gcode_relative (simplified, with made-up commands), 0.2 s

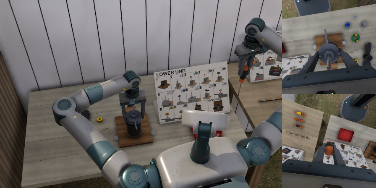R 511 -436 1199, 0 1 -100, -4 100 1, 29. L 566 123 995, 0 0 -100, 9 100 0, 82. Camera -557 356 2287, 69 -17 -70, -27 -96 -3

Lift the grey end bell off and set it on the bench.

T1 G91 G1 X0.0 Y0.7 Z0.0 A0.0 B0.0 C0.0 S0.2
T2 G91 G1 X0.0 Y0.0 Z0.0 A0.0 B0.0 C0.0 S72.2
